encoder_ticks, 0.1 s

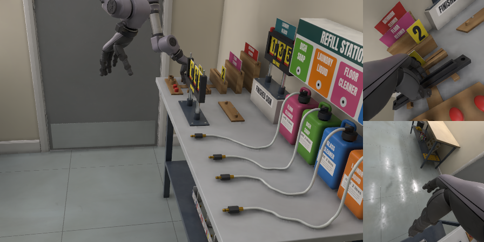R joints 52 -22 18 155 94 -15, 523 16 1025, 22 9 -97, -74 -63 -23, 96, tips 15 -12 123, 26 105 124, 5 106 125, -16 106 122, -40 102 103. L joints -34 12 60 -55 -38 137, 65 470 794, 1 5 -100, -14 -99 -5, 31, tips 15 -24 125, 23 -70 126, 5 -71 125, -11 -40 66, -27 -37 60. Torso joints 716. Base. Camera 1720 -200 1453, -83 32 -45, 33 94 6
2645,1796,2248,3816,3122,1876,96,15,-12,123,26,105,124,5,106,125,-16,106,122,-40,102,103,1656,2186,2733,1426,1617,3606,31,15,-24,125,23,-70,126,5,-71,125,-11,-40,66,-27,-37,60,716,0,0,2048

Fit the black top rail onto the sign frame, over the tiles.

2644,1796,2250,3816,3123,1875,96,15,-12,123,26,105,124,5,106,125,-16,106,122,-40,102,103,1672,2184,2702,1419,1629,3620,21,15,-30,125,22,-63,126,5,-66,125,-11,-40,66,-27,-37,59,716,0,0,2048
